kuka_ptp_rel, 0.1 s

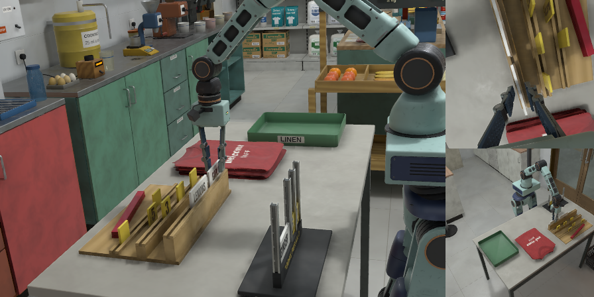R joints 8 45 3 91 -1 44 86, 573 -56 939, 0 2 -100, 100 -2 0, 28. Torso joints 446. Base. Camera 90 1330 1498, 29 -90 -33, -96 -29 -7

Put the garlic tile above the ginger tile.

PTP_REL {A1 0.04, A2 0.17, A3 0.10, A4 -0.17, A5 -0.14, A6 0.11, A7 -0.39}
GRIP(0.0)
